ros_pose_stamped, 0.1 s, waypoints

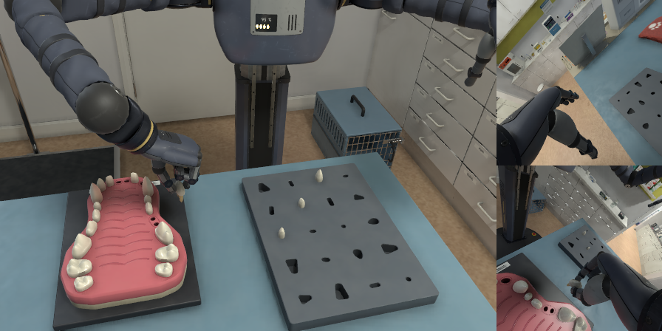R 508 -220 137, 0 0 -100, -36 93 0, 3, tips 15 34 124, 16 59 126, 7 45 65, -10 42 57, -22 41 52. L 546 274 325, 0 0 -100, -100 0 0, 96, tips 15 12 123, 21 -106 124, 4 -106 125, -13 -107 122, -28 -104 102. Base. Camera 1133 -159 682, -77 8 -63, 8 100 2
right_pose: {position: {x: 0.5078, y: -0.2204, z: 0.1369}, orientation: {x: -0.182, y: 0.983, z: 0.001, w: 0.002}}
right_gripper: {position: 0.0030}
right_thumb: {thumb_x: 0.0152, thumb_y: 0.0340, thumb_z: 0.1244}
right_index: {index_x: 0.0156, index_y: 0.0592, index_z: 0.1256}
right_middle: {middle_x: 0.0066, middle_y: 0.0449, middle_z: 0.0646}
right_ring: {ring_x: -0.0104, ring_y: 0.0418, ring_z: 0.0572}
right_little: {little_x: -0.0219, little_y: 0.0415, little_z: 0.0520}
left_pose: {position: {x: 0.5460, y: 0.2736, z: 0.3247}, orientation: {x: 0.707, y: -0.707, z: 0.000, w: 0.000}}
left_gripper: {position: 0.0960}
left_thumb: {thumb_x: 0.0151, thumb_y: 0.0120, thumb_z: 0.1231}
left_index: {index_x: 0.0211, index_y: -0.1056, index_z: 0.1242}
left_middle: {middle_x: 0.0040, middle_y: -0.1062, middle_z: 0.1253}
left_ring: {ring_x: -0.0125, ring_y: -0.1069, ring_z: 0.1215}
left_little: {little_x: -0.0281, little_y: -0.1044, little_z: 0.1022}
base: {forward: 0.0000, left: 0.0000, turn_left: 0.000}

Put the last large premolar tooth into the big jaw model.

right_pose: {position: {x: 0.5181, y: -0.2714, z: 0.1257}, orientation: {x: -0.241, y: 0.971, z: -0.002, w: -0.002}}
right_gripper: {position: 0.0000}
right_thumb: {thumb_x: 0.0157, thumb_y: 0.0410, thumb_z: 0.1221}
right_index: {index_x: 0.0166, index_y: 0.0514, index_z: 0.1234}
right_middle: {middle_x: 0.0065, middle_y: 0.0450, middle_z: 0.0647}
right_ring: {ring_x: -0.0096, ring_y: 0.0412, ring_z: 0.0575}
right_little: {little_x: -0.0215, little_y: 0.0415, little_z: 0.0518}
left_pose: {position: {x: 0.5461, y: 0.2735, z: 0.3241}, orientation: {x: 0.707, y: -0.707, z: 0.000, w: 0.000}}
base: {forward: 0.0001, left: 0.0000, turn_left: 0.000}
